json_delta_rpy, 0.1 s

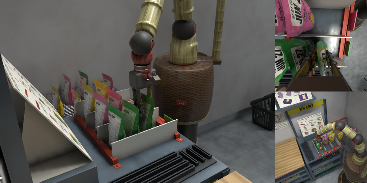R 614 -151 115, 0 0 -100, -70 71 0, 28. Base. Camera 1493 -22 600, -90 -15 -40, -15 99 -3

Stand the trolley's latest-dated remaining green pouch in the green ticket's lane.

{"arm": {"position": {"x": 0.0, "y": -0.2, "z": -6.2}, "grip": 0.20}}
